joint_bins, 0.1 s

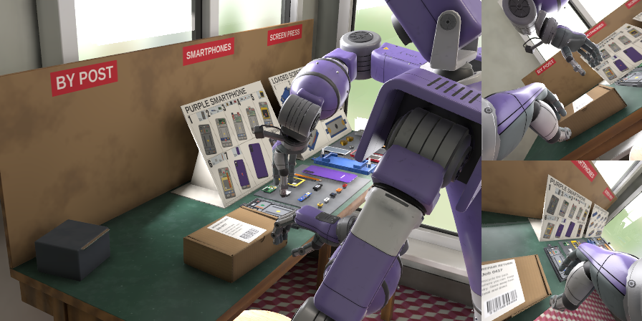R joints 127 22 -109 117 71 -104 148, 449 -82 160, 0 1 -100, 59 -80 0, 52, tips 15 14 124, 21 80 125, 4 80 125, -13 81 121. L joints 42 37 -84 141 -57 -93 76, 350 51 100, 62 -1 -79, -79 1 -62, 24, tips 15 -27 125, 21 -66 125, 4 -66 126, -12 -67 121. Torso joints 418. Base. Camera -130 1001 662, 51 -79 -34, -84 -54 2

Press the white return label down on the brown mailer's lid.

done
